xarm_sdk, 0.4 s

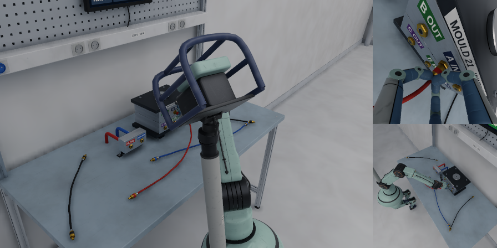R 519 -466 139, 67 -7 -74, 27 -90 33, 2, tips 0 -13 133, 2 1 125, -10 8 133. Base. Camera -363 862 1009, 46 -73 -51, -83 -55 4
arm.set_servo_cartesian([519.3, -465.9, 139.2, 155.9, -35.9, 31.4])
arm.set_gripper_position(15)
arm.move_thumb(0.0, -12.8, 132.7)
arm.move_index(1.9, 1.3, 124.8)
arm.move_middle(-10.0, 7.7, 133.2)
base.move(0.0, 0.0, 0.0)

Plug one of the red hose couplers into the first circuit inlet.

arm.set_servo_cartesian([542.8, -467.7, 137.5, 155.5, -36.1, 31.6])
arm.set_gripper_position(2)
arm.move_thumb(0.0, -0.7, 125.1)
arm.move_index(0.1, 0.3, 123.7)
arm.move_middle(5.0, -2.5, 120.3)
